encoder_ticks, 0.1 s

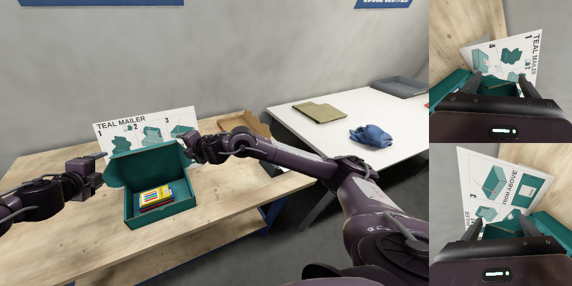R joints 52 49 -56 116 -38 -46 -6, 603 -90 214, 81 29 -52, -43 -32 -84, 82. L joints 45 66 -49 120 -35 -35 -6, 595 196 214, 82 -24 -52, 45 -30 85, 82. Torso joints 733. Base. Head -21 41. Camera 133 -29 633, 70 -27 -66, -36 -93 0
2645,2605,1407,3365,1610,1525,1979,82,2555,2803,1494,3413,1653,1652,1975,82,733,0,0,2048,1810,2516

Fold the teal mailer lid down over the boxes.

2633,2588,1429,3371,1590,1540,2043,82,2569,2793,1489,3422,1638,1667,2050,82,734,0,0,2048,1811,2517
